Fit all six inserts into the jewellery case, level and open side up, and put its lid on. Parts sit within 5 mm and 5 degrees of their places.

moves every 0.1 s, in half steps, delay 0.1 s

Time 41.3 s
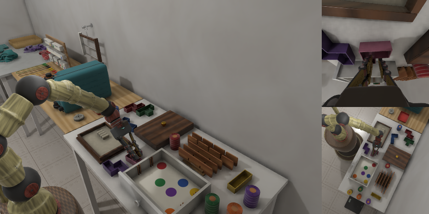C531 R454708481549574454569499573020e375592444

hold
hold
hold
hold
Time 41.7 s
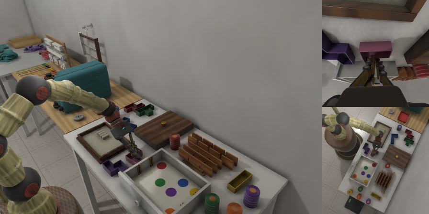C531 R454708481549574454569499573002e375592444

hold
hold
hold
hold
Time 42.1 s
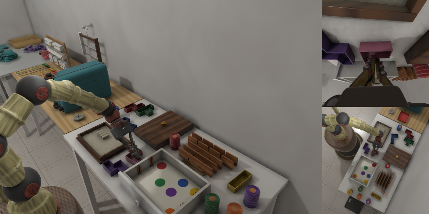C531 R454708481549574454569499573001e375592444

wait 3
R498496496
hold
R500496496
hold
hold
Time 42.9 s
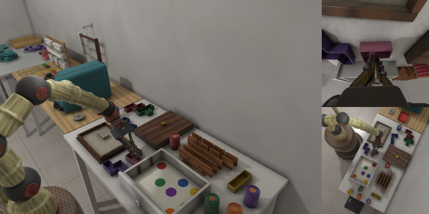C531 R454708480549574454569499573001e375592443

hold
R499472498500502500500
R496448500500506500500
R492434506501520502500
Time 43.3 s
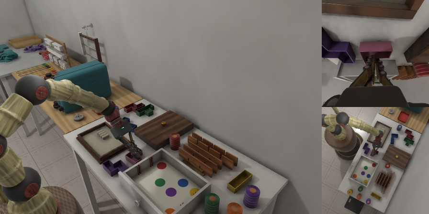C531 R454705480549574453569499572001e375591443

R488442507501532502500
R488460512498540501500
R485478511498542501500
R485490511500544500500
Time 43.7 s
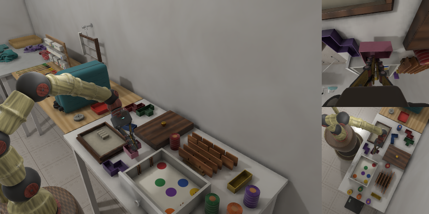C531 R452695482537574444583500555001e376589445

R484494509500544500500
R484498509500542500500
R485498511500542500500
R485498511500542500500
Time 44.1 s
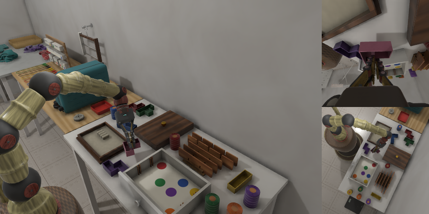C531 R448695485517574435597500525001e384594454

R485496511500542500500
R483498512500542500500
R483496512500542500500
R483498512500542500500
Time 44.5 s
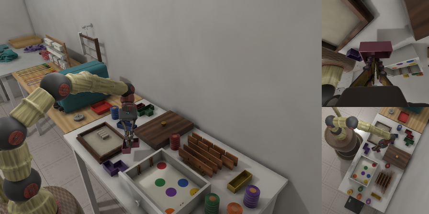C531 R445695488500574433600500499001e388596458

R485496511500542500500
R485498511500542500500e532526514
R485496511500542500500e531524511
R483498512500542500500e532522508
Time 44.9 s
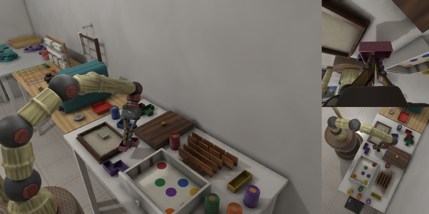C531 R442695491480574436595500470001e394600461

R484494514500542500500e531516506
R485498511500544500500e529516502
R485498511503544501500e528512499
R483498512503542501500e524510496
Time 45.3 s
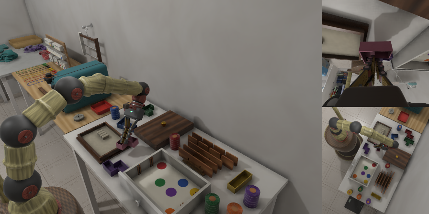C531 R439695494462574444582499443001e399602461

R484494514500542500500e522508495
R484496514500542500500e519508494
R486496513500542500500e518504490
R486496513502542499500e514502487
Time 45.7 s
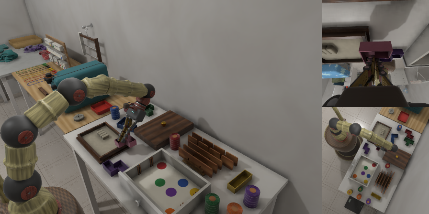C531 R436695497448574458562499422001e402603459

R486496513502542499500e511498484
R484498514502542499500e510498483
R486498513501542502500e506498480
R486496513500542500500
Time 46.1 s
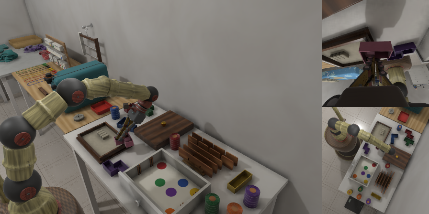C531 R433695500438574475537499407001e403601455

R486496513500542500500
R485496515500542500500
R485496515500542500500
R487496515502542499500
